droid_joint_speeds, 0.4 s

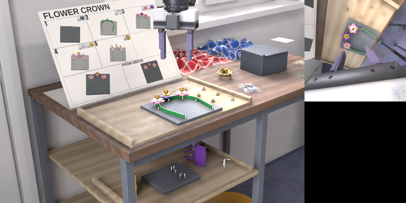R joints -53 109 97 111 76 78 11, 704 -13 160, 1 2 -100, -91 -40 -1, 60. Torso joints 621. Camera 6 875 469, 62 -70 -36, -76 -65 -4

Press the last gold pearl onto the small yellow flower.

[-0.02, 0.00, -0.01, 0.02, -0.01, 0.00, -0.02, 0.45, 0.000]
